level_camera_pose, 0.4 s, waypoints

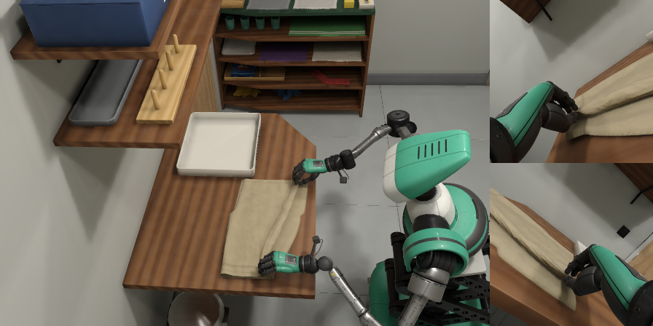R 112 1516 1362, -56 83 -1, -83 -56 1, 4, tips 16 38 123, 21 56 126, 4 58 125, -14 61 123, -30 61 111. L -39 1515 963, -70 71 9, 71 70 -7, 4, tips 15 -39 123, 21 -57 126, 4 -59 125, -14 -60 123, -30 -61 111. Base. Camera 1552, -5 71 70, 100 7 0
R528879590444583499417444501004t500500500i500500500m500500500r500500500l500500500 L490879491430571509571570493004t500500500i500500500m500500500r500500500l500500500 B500500500

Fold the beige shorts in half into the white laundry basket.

R529878590444583499417444501041t500481501i500519499m500517500r501514499l502516499 L491878491430571509571570493041t500520501i500482499m500485500r502485498l503484498
